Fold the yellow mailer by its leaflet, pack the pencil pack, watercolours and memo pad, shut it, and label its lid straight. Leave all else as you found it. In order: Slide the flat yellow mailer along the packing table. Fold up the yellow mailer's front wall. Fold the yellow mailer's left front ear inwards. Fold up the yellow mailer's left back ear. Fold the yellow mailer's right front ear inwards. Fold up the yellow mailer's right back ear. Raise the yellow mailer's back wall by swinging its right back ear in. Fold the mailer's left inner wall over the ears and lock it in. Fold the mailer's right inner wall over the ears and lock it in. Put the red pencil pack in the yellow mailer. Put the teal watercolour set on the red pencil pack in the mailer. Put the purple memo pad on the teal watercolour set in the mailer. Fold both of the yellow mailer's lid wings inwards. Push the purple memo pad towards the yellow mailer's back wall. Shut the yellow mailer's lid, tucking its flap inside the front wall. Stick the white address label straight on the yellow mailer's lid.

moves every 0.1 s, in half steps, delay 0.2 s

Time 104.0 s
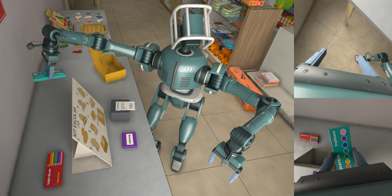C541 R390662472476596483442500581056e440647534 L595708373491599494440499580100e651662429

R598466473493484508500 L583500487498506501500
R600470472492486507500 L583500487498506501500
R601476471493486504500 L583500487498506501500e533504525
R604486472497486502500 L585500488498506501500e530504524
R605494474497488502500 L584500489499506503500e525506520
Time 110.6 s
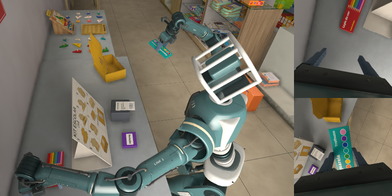C541 R531652536468591528566500575056e610638546 L417708347494598517594500534100e494666335

hold
hold
hold
hold
L497508515500502500500
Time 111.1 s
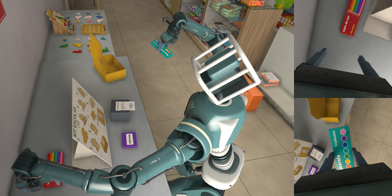C541 R533652536469591529568500573056e612638545 L415708350495598517595500531100e491666336

L493518536503504501500
L488528560505506501500
L485536578505506501500
L484542588505506501500
L484544588505508501500
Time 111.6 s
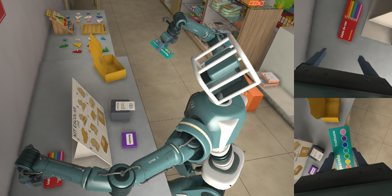C541 R533652536469591529568500573056e612638545 L413712359494598519596500528100e490667337

L485544585505508501500
L486544580505506501500
L489552564505504501500
L490558547
L493558532503502501500e488516523
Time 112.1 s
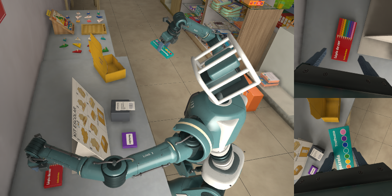C541 R532652536469591529568500573056e612638545 L408724382495597524597500522100e484670347

L495554524e490512519
L497548515
L497542511
L497530506
L499520505
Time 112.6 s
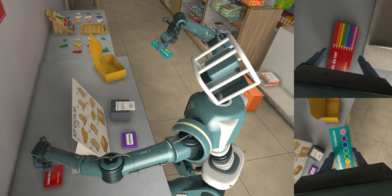C541 R532652536469591529568500573056e612638545 L407739389495597526598500521100e481675353

L500510504
hold
hold
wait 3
L499498498
hold
